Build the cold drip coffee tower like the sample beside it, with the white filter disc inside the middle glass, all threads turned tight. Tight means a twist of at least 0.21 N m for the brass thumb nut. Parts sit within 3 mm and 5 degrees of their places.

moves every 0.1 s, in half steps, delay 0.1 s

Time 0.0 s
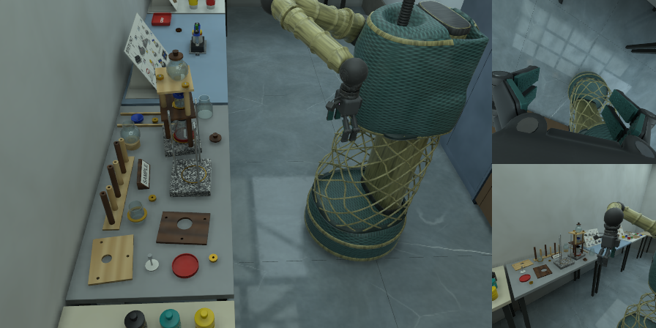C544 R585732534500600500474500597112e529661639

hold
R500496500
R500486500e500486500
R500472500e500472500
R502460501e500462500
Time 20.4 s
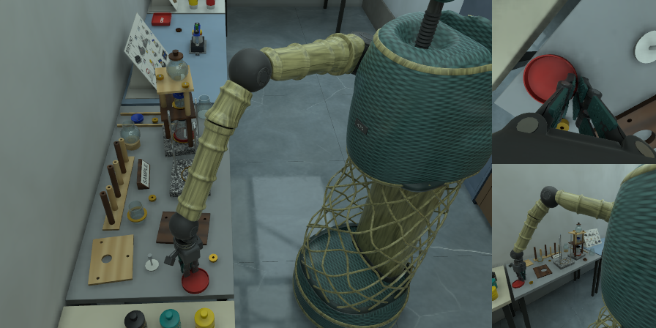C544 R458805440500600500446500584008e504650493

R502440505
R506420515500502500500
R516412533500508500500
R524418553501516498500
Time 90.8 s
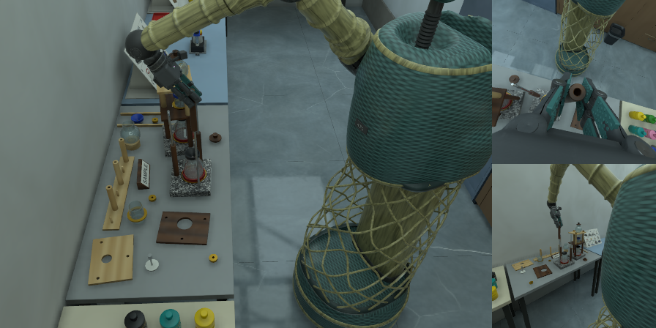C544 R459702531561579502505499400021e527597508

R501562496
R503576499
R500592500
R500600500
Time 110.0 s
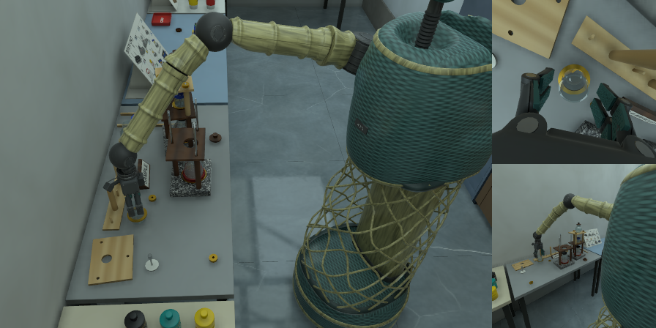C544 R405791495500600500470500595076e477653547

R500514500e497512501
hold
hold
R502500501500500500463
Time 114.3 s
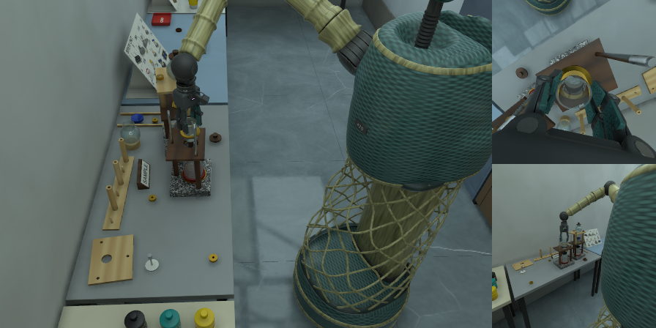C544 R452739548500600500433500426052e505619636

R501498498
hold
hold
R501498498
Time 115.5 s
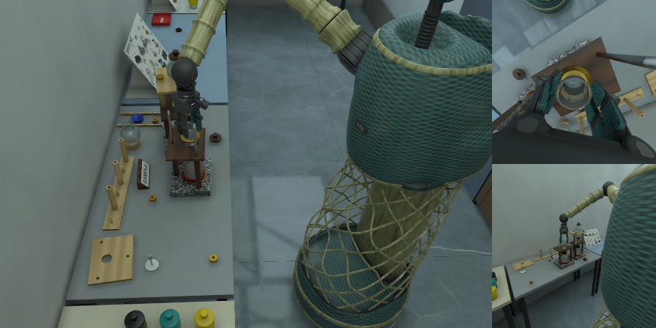C544 R452745547500600500433500426052e502620634

R502534501
R501524498e491514497
R501514498
hold
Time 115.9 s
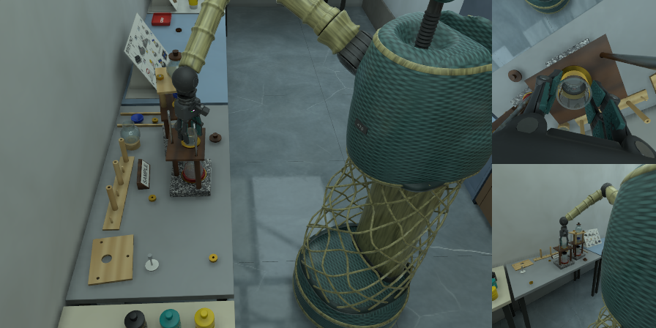C544 R452751547500600500433500426052e500623632

R502500501
hold
hold
R501502498499500502518
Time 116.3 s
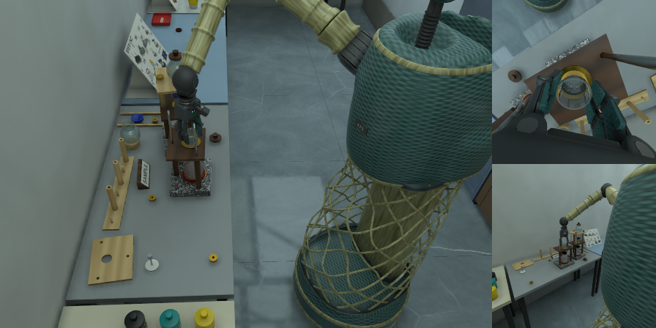C544 R452751548500600500433500426052e500623632

hold
R502502501500500500500
hold
hold
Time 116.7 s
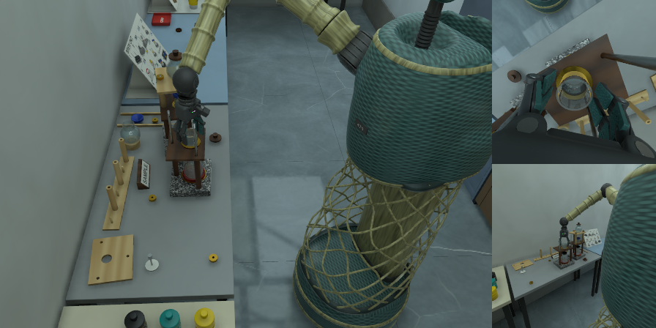C544 R452752548500600500433500426070e500623632

R501498498
hold
hold
hold
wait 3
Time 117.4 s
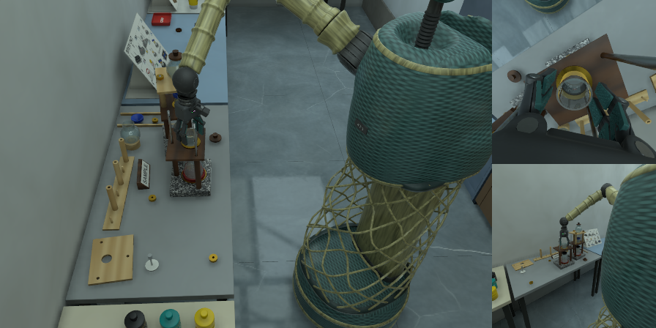C544 R452751548500600500433500426070e500623632

R502498501
hold
hold
hold
R501470498
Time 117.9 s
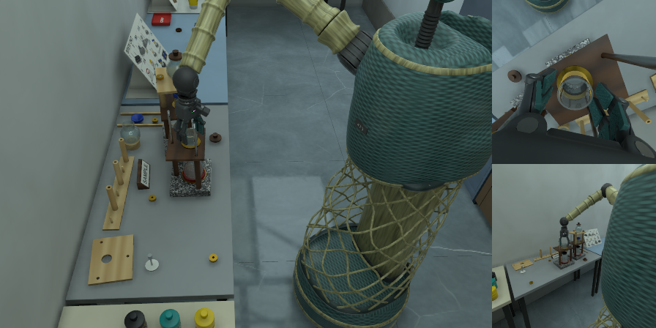C544 R452751548500600500433500426070e500623633

R501440498
R501432496
R499440489e516484510
R487444470
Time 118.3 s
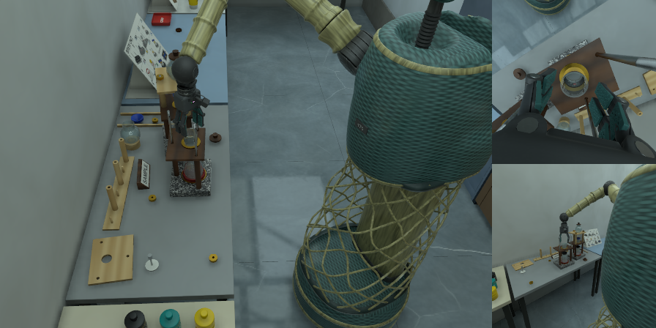C544 R452737546500600499432499426070e505618635

R473446450
R458450431
R450458417
R454474406e463496418
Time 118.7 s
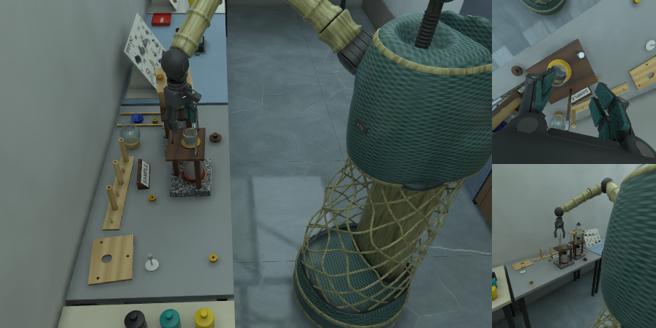C544 R444728533500600500433500426070e501614623

R462492400496502499460
R476508397492510493500
R490518393489518490500
R494528392485522489500
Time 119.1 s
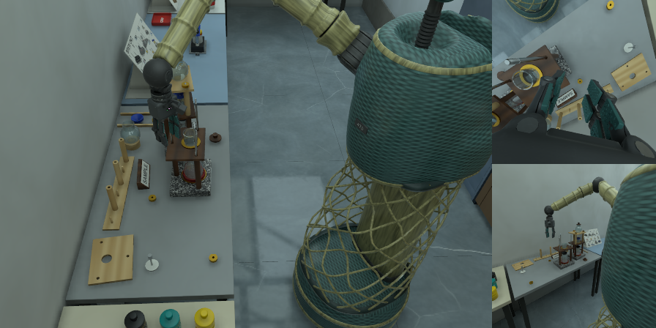C544 R438728511505600496428501431029e492616604

R496534395483524488500e462544443
R493542398481526487500
R489548401479526487500
R487550403477528488500
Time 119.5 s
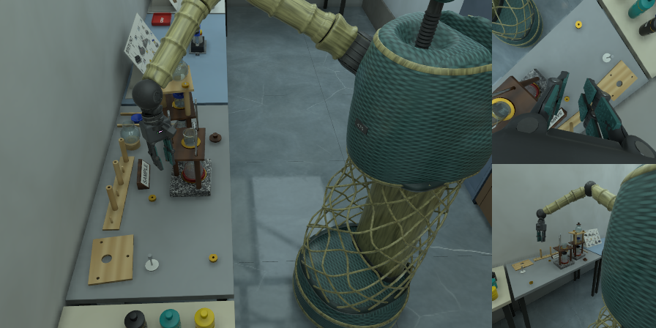C544 R436738486514597479415501447030e484626591

R487552403476528490500
R483556408475528492500
R482562411475530492500
R481566413475530492500e474578472
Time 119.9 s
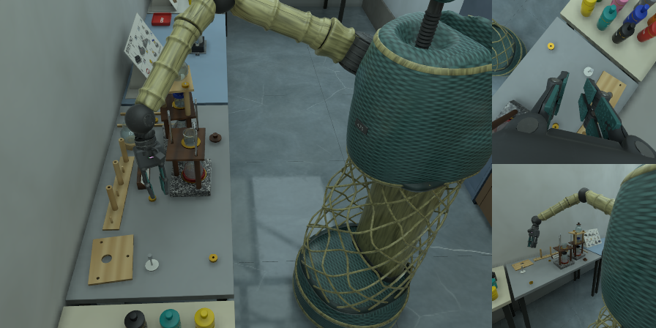C544 R433749468515592463407500464030e478640581

R480570417475528493500
R482576424476528496500
R482580428476526496500
R485588438478524497500
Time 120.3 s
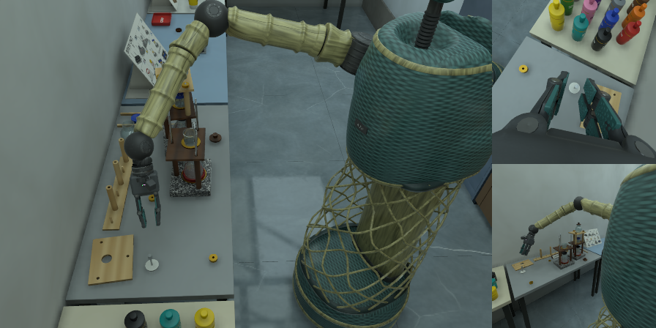C544 R429765451510583446402501483030e473657574

R485592451479522499500
R489584469485516501500
R496568486491510501500
R499538497
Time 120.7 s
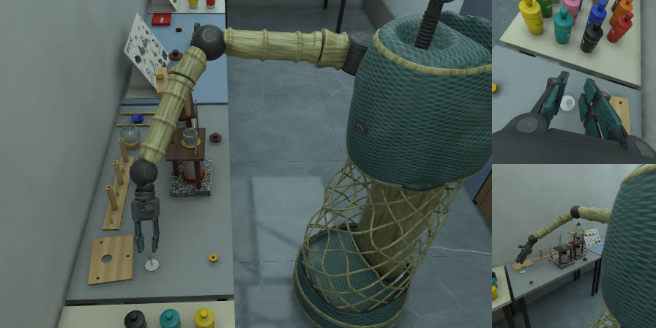C544 R426783443504577436400500494030e471673569

hold
R499500502499502502500
hold
hold
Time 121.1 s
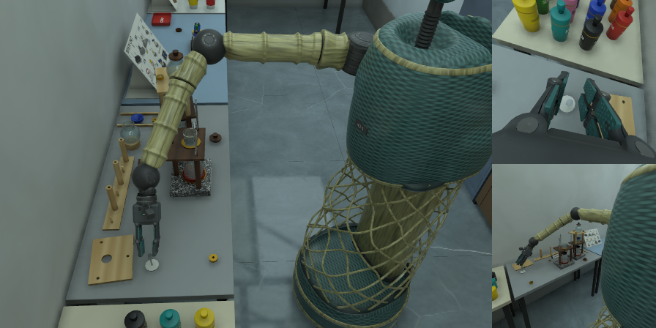C544 R426784443503577436400500495030e471675569

R497510503
R494520506
R496526505
R497524501498500499500
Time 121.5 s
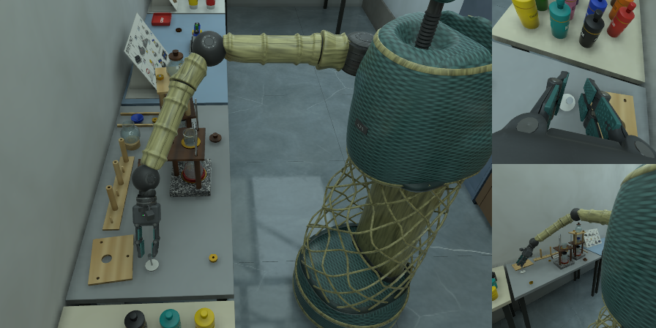C544 R425788444503577436400500495030e471678570

R501516498
R503510499
hold
R500502500
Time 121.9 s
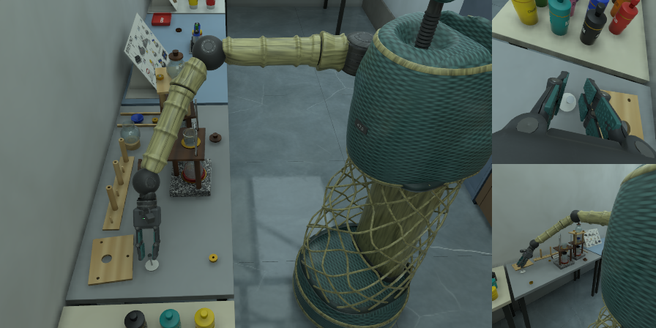C544 R425790444503576435400500495030e471680570

R500500500500500500470
hold
hold
hold
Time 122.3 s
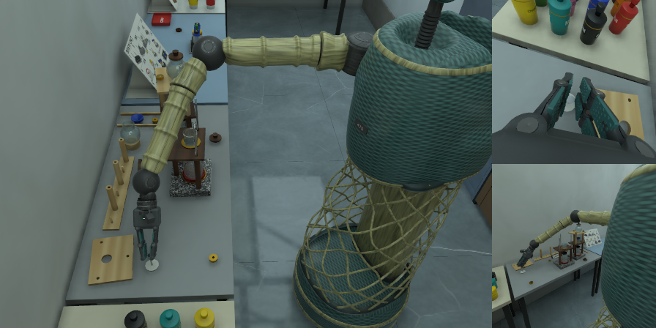C544 R425790444503576435400500495013e471680570

hold
hold
R500486500
R500468500
R502440505
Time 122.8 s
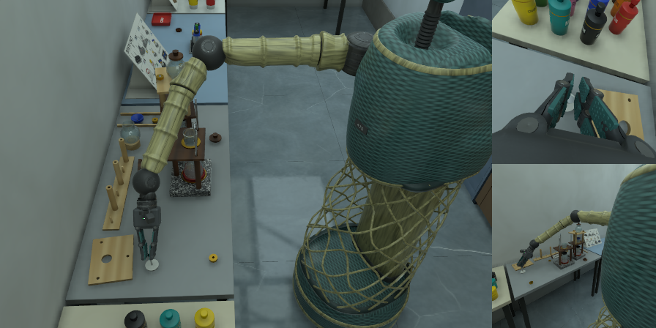C544 R425788444503576435400500495012e471678570

R504420514
R505406529502504501500
R509406543503510499500
R512410559500518500500
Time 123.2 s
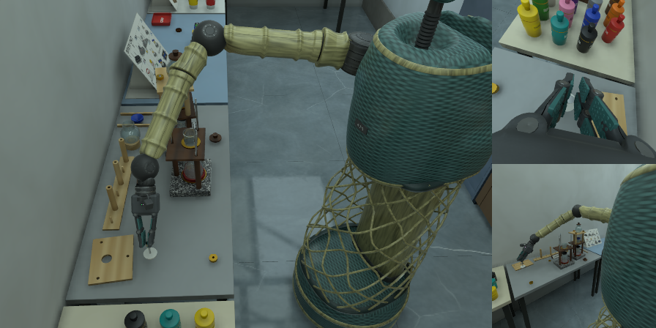C544 R426771448501576436400500498012e473660577

R515418568500526500500
R517424575501530498500
R518428578503532499500
R520432577502532501500
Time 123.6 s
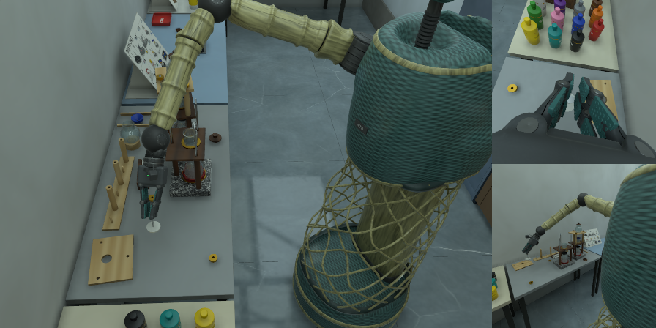C544 R429754463489576436402500518012e480634586

R521434575502534501500
R522434577503536499500
R524434578503538499500
R523432580502540501500
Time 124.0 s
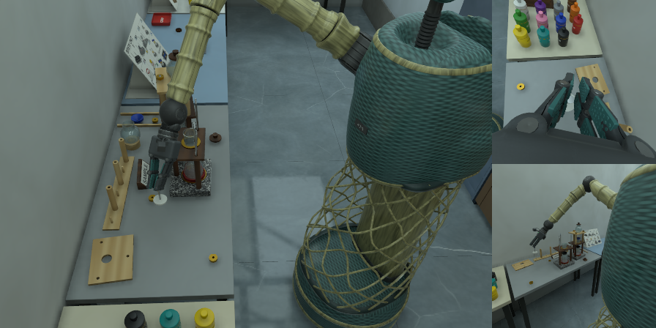C544 R435738482471576442411500545012e495606585

R523432582502540501500
R522436584503540499500
R522440586503540499500
R518444591502540501500
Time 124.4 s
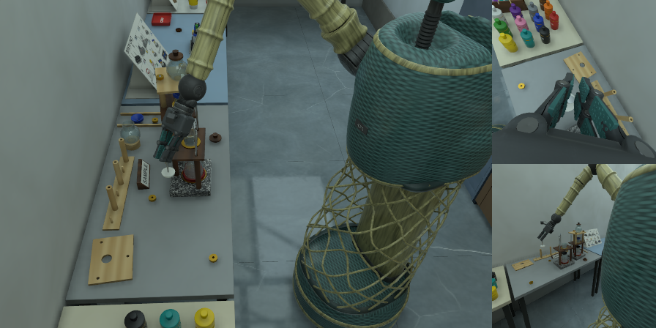C544 R439725498457576452426500567012e515583579

R515450594502538501500
R513462597503536499500
R511472603503536499500
R515484604502534501500
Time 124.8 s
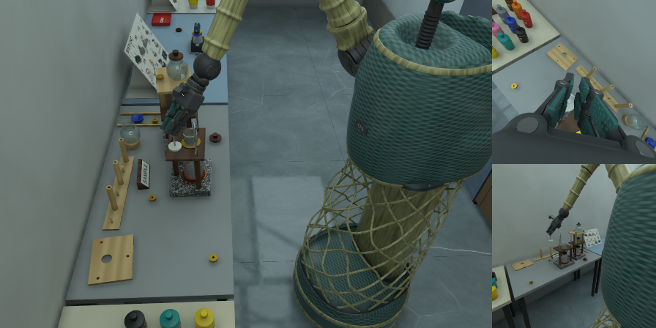C544 R443716519446577465446500584012e532571576

R522496603502532501500
R528512596502528501500
R530526584502522501500
R522538558
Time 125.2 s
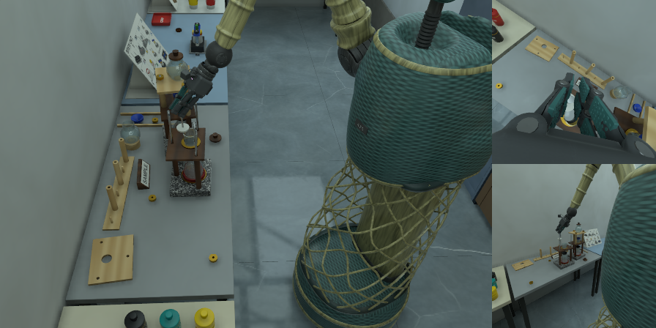C544 R448716541440577478466500594012e538567577

R512544532501506498500
R504532512501502498500
hold
hold
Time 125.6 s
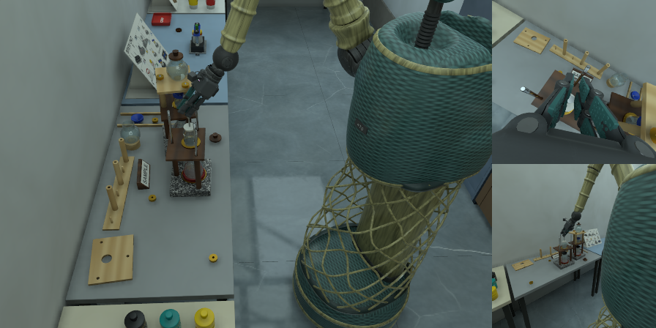C544 R450723547439577480469500595012e533570578

hold
R501512498
R499528497
R499534497
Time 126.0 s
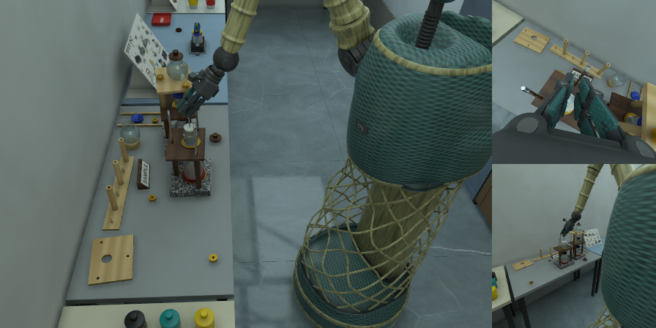C544 R451725547439577481469500595012e531572577

R501534498
R503546499
R502562501
R500564500
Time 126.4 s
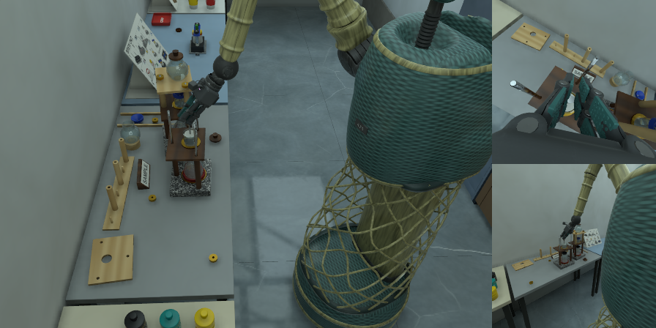C544 R451734547439577481469500595012e521578576

R502554501
R504534501
R504516499
R501506498
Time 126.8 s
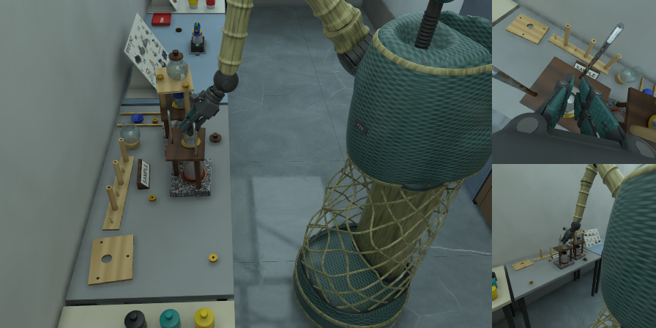C544 R451745547439577480469500595012e514584575

hold
hold
hold
R503498499
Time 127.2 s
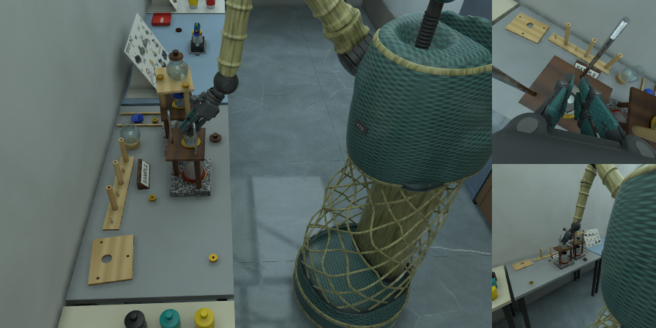C544 R451745547439577480469500595012e514585575

R503498499500500500510
R502500501500500500505
R502500501
hold
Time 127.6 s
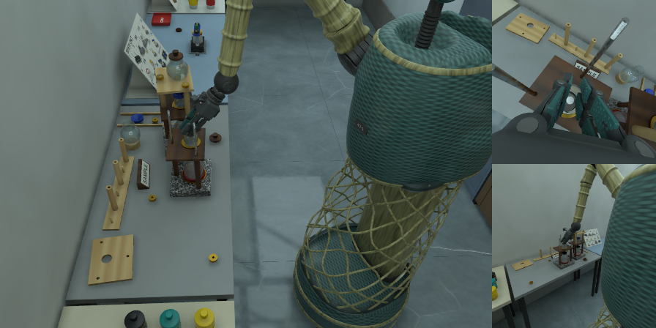C544 R451745547439577480469500595018e514585575

hold
hold
R500478500
R498454499
R492442499500496500500
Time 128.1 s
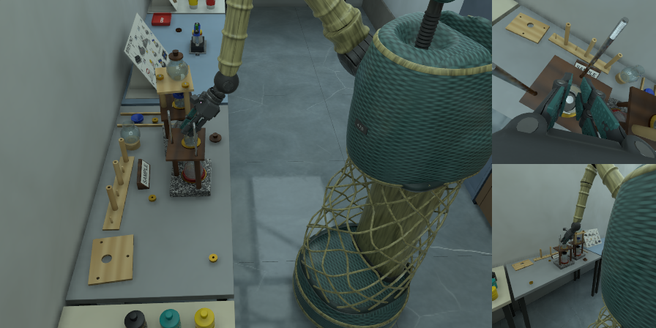C544 R451742547439577480469500595018e518581575

R481442500501492498500
R461430504501488496500
R447416507502486494500
R440408513504484495500
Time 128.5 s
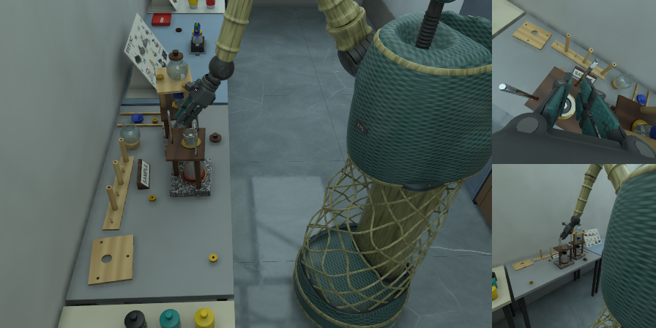C544 R444728547442578477463500593018e528574585

R435410518503482497500
R429422529502480494500
R424438544502478494540
R421458560504478495540
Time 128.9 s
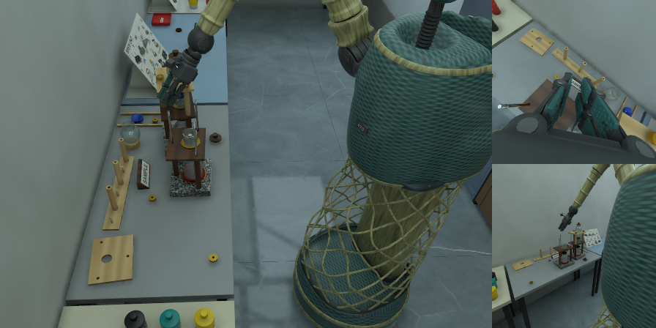C544 R430710552449581471450500587018e533575607

R418474567504478495540
R418496567504478495540
R420516566504478495519
R420536566504478495500
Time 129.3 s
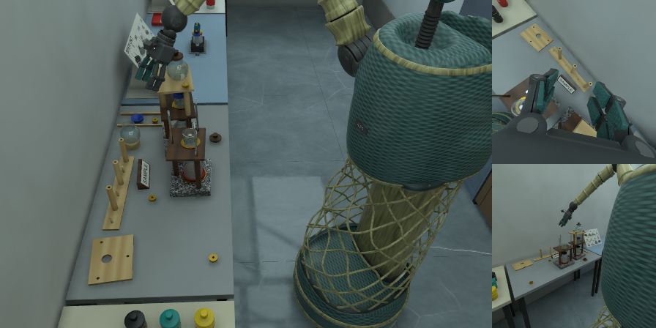C544 R412706567459584466436500577080e525591629

R422548560506478496500
R426554557506478496500
R429558552506476496500
R433564553505476498500
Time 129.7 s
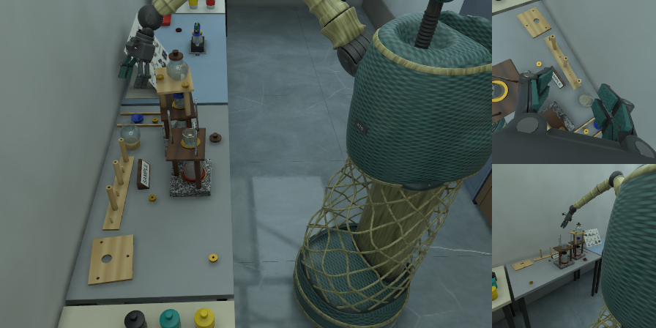C544 R396717580469587463424501565079e511612639

R437570555507478498500
R442572558507478498500
R448572560505478498500
R458572566505480498500
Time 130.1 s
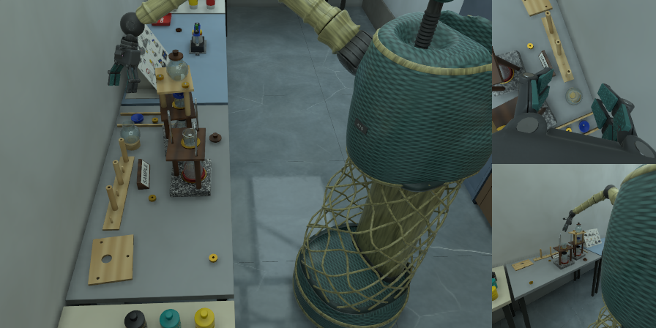C544 R382733594479590462413500550079e500633640

R465570571506480500500
R474568576506480500500
R483568581506480500500
R492568584506482500500
